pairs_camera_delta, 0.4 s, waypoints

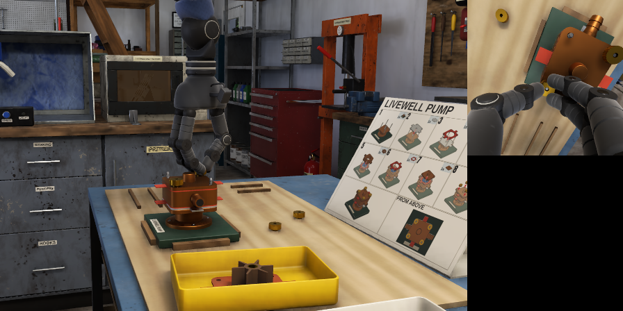R -65 17 1099, 0 99 16, -80 9 -59, 3, tips 0 -13 174, 15 12 176, -15 13 176. Base. Camera 331, 1 -99 -16

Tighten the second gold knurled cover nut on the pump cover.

position x=+0 y=+3 z=-2 rotation rx=-0.2 ry=+43.8 rz=+7.2 grip=+1 thumb thumb_x=+0 thumb_y=+0 thumb_z=+1 index index_x=+0 index_y=+0 index_z=+1 middle middle_x=+0 middle_y=+0 middle_z=+1 | base forward=+0 left=+0 turn_left=+0.0
